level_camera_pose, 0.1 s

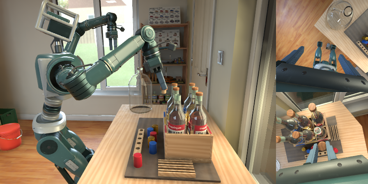R 98 176 731, 35 94 -3, -10 1 -99, 25. L -176 49 1355, 0 100 0, 39 0 -92, 110. Base. Camera 509, -1 26 96, 100 3 0
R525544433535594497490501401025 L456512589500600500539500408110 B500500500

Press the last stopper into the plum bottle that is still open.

R532542433535594497489500401000
